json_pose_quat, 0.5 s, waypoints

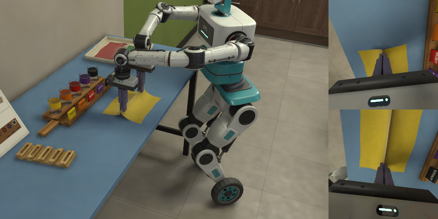R 503 103 41, 0 0 -100, 79 -61 0, 2. L 618 254 41, 0 0 -100, 80 -60 0, 2. Base. Camera 839 1641 961, -24 -80 -55, -96 26 4
{"right": {"position": [0.503, 0.103, 0.041], "rotation": [0.001, 0.897, 0.442, 0.000], "gripper": 0.002}, "left": {"position": [0.618, 0.254, 0.041], "rotation": [0.003, 0.895, 0.445, 0.000], "gripper": 0.002}, "base": [0.000, 0.000, 0.000]}

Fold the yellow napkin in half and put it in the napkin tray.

{"right": {"position": [0.496, 0.095, 0.113], "rotation": [0.000, 0.894, 0.448, -0.001], "gripper": 0.000}, "left": {"position": [0.609, 0.250, 0.114], "rotation": [-0.001, 0.894, 0.449, 0.000], "gripper": 0.000}}
